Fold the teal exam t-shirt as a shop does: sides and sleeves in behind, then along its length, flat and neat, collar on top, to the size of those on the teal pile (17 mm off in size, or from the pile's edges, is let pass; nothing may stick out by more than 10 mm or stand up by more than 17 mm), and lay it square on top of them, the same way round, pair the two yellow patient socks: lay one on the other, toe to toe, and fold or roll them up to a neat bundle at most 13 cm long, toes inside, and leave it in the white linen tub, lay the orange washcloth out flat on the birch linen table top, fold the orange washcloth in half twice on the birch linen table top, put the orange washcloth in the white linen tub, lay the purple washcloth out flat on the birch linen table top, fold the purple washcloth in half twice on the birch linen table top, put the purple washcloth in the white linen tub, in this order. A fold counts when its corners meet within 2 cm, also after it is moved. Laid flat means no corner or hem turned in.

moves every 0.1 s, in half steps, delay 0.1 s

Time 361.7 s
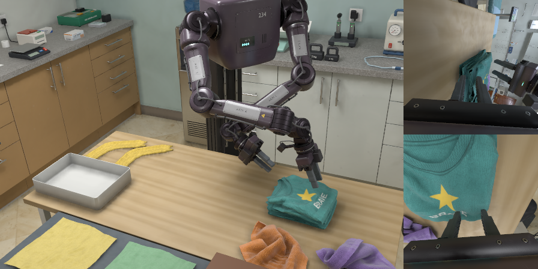C528 R588725568533593483546500589040e493659606 L554729601569544443536410474021e590660658

R497512507
R501522503
R501530503
R501534503
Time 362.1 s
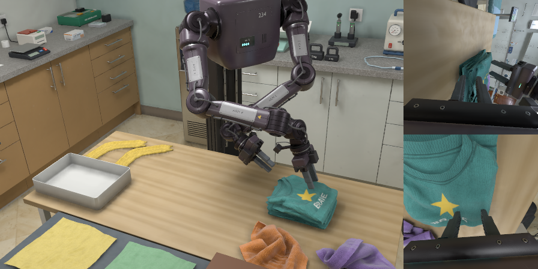C528 R586728569533593483546500589040e491660607 L554729601569544443536410474021e590660658

R499534502
R501530503
R500524504
R500514504
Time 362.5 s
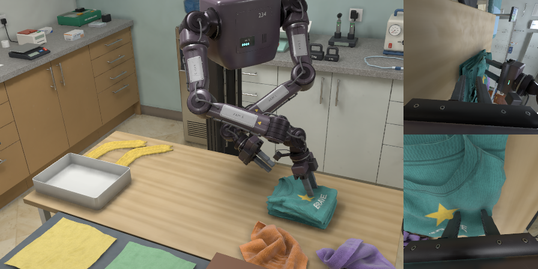C528 R586735569533593483546500589040e491661608 L554729601569544443536410474021e590660658

R499508502
hold
R499500502
R499494502
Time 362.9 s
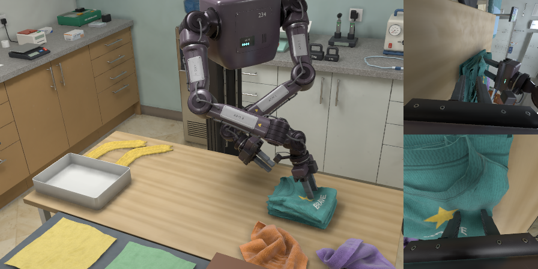C528 R586737569533593483546500589040e492662609 L554729601569544443536410474021e590660658

R499482502
R499466502
R499466502
R501482503
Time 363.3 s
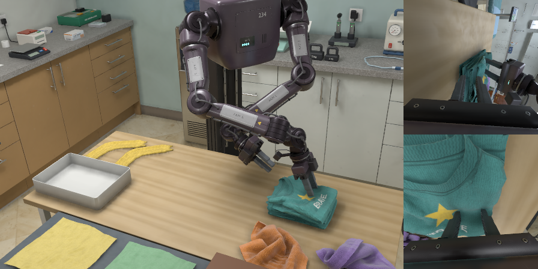C528 R586733569533593483546500589040e491661608 L554729601569544443536410474021e590660658

hold
hold
hold
R501480503
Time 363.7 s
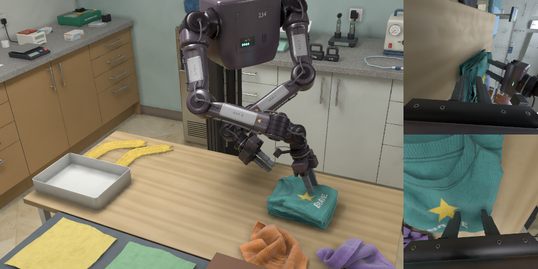C528 R586731569533593483546500589040e491661608 L554729601569544443536410474021e590660658

R499464502
R497468497
R492482488
R481490463
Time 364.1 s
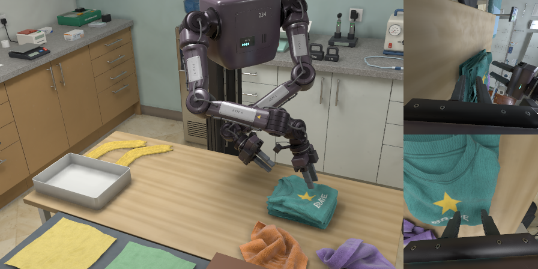C528 R585726568533593483546500589040e490660607 L554729601569544443536410474021e590660658

R469494441
R462496427
R461496429
R471496446
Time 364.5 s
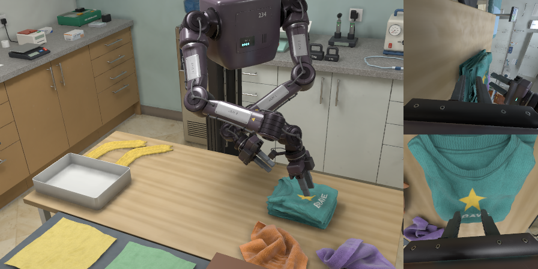C528 R578725554533593483546500589040e489657604 L554729601569544443536410474021e590660658

R483500469
R493508491
R500516500
R501528503
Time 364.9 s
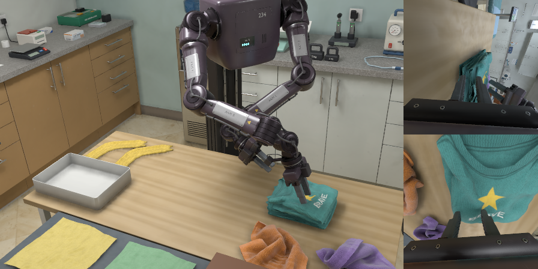C528 R575726548533593483546500589040e489655602 L554729601569544443536410474021e590660658

R498534504
R498536504
R501534503
R500524504
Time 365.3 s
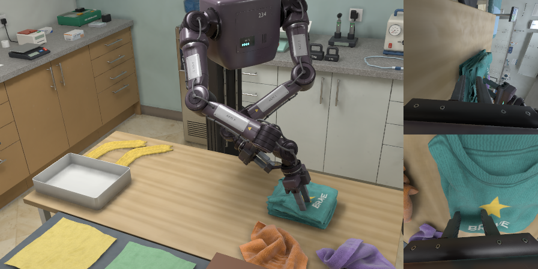C528 R575734547533593483546500589040e490656603 L554729601569544443536410474021e590660658

R500514504
R501508503
hold
hold
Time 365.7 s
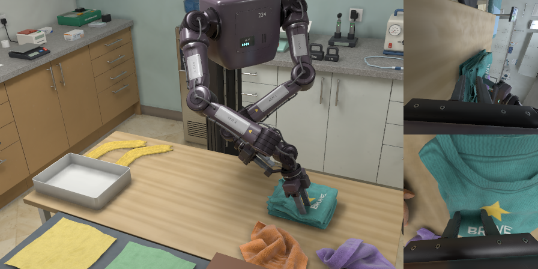C528 R575737547533593483546500589040e491656604 L554729601569544443536410475021e590660658

R498496504
R498486504
R500474504
R501462503
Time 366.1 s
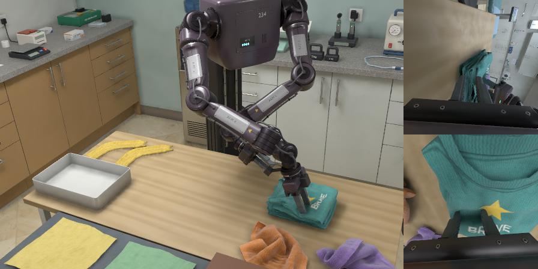C528 R575735548533593483546500589040e491656603 L554729601569544443536410474021e590660658

R501456503
R501458503e497486488
R499464502
R498472504
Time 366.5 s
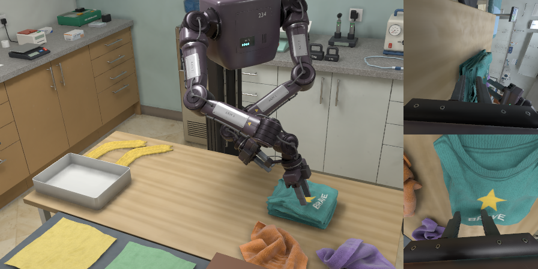C528 R575727548533593483546500589040e489655602 L554729601569544443536410474021e590660658

R499478506
R499480506
R497480507
R496482509
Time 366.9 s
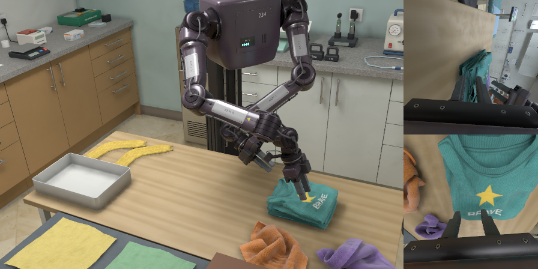C528 R575722548533593483546500589040e488654601 L554729601569544443536410474021e590660658

R495484511
R494486513
R494490515
R494492515
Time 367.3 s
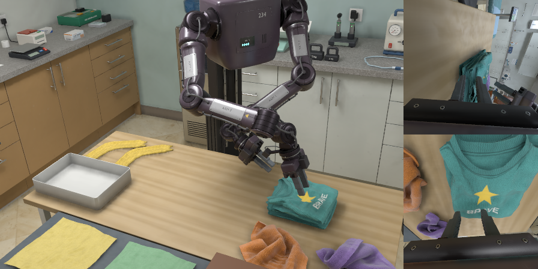C528 R573719550533593483546500589040e486654601 L554729601569544443536410474021e590660658

R494494513
R496496509
hold
hold
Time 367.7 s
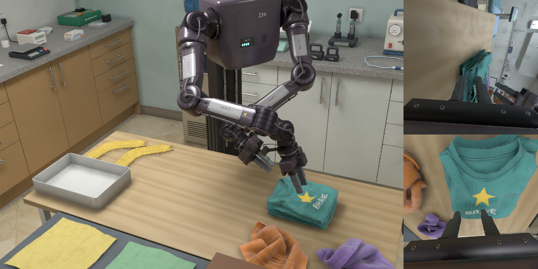C528 R572718552533593483546500589040e484655602 L554729601569544443536410474021e590660658

hold
L512486512503502503514
L523472521507506505500
L537462525510508507500
L545456526512508507500
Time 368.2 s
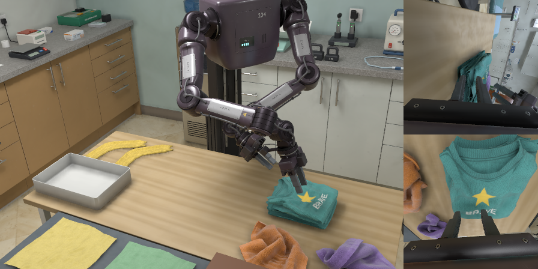C528 R572718552533593483546500589040e484655602 L556726603567547442538412471021e597660659

L550454526511510509500e590480518
L550454526511512509500
L551456522509512508500
L553460519508512508500
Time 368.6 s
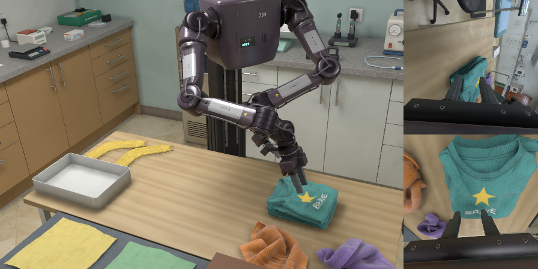C528 R572718552533593483546500589040e484655602 L567716608558557442541418460035e617656663

L548468515508510508500
L538474512506508507500
L521484507503504503500
hold
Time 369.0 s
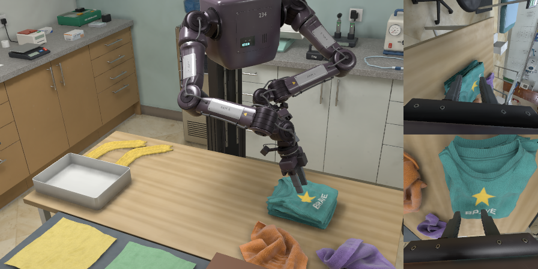C528 R572718552533593483546500589040e484655602 L577709611550564441542423452035e632651672

L499500502
hold
hold
hold
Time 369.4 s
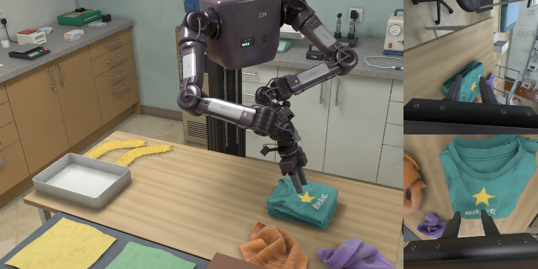C528 R572718552533593483546500589040e484655602 L578709611549564441542423451035e633651672

L501500503
hold
hold
L500500500
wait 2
L499498502500502500500
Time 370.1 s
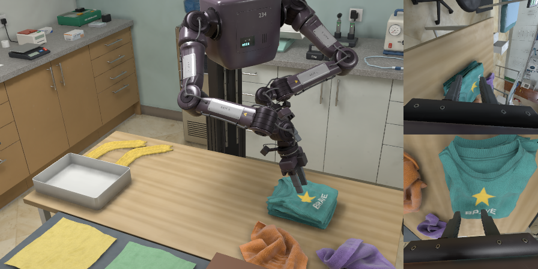C528 R572718552533593483546500589040e484655602 L578709611550564442542423452035e633651672

L501500498501506498500
L501502487503512497500
L502504475504522495500
L505506467507530494500
